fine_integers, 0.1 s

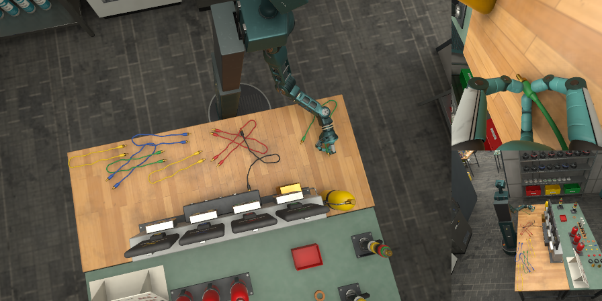R 390 -488 14, 8 -67 -74, -8 73 -67, 16, tips 0 -15 134, 15 8 135, -15 9 135. Base. Camera -242 -565 1482, 3 14 -99, 98 -21 0
38973,-48839,1382,-1607,28874,-11194,1615,0,-1510,13418,1465,846,13489,-1482,856,13469,0,0,0

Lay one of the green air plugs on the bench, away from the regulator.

38951,-48843,1070,-1606,28862,-11179,92,0,-1509,13445,565,546,12903,-479,654,12867,-1,0,2
